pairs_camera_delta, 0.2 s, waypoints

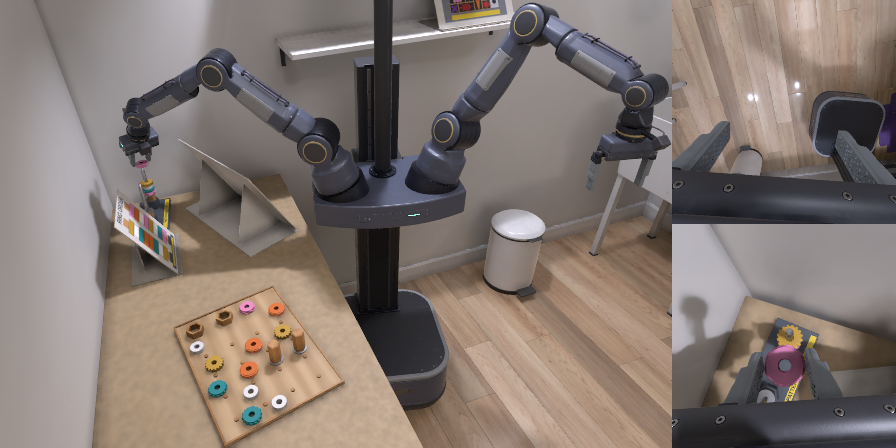R -656 -215 1598, -29 52 81, 74 -42 53, 43. L 675 -100 1150, 5 82 57, -100 9 -4, 110. Base. Camera 1730, -5 -82 -57

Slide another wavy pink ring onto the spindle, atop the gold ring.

R: position x=-18 y=-11 z=+30 rotation rx=+0.1 ry=-0.1 rz=+0.2 grip=-10 | L: position x=+0 y=+0 z=+0 | base forward=+0 left=+0 turn_left=+0.0
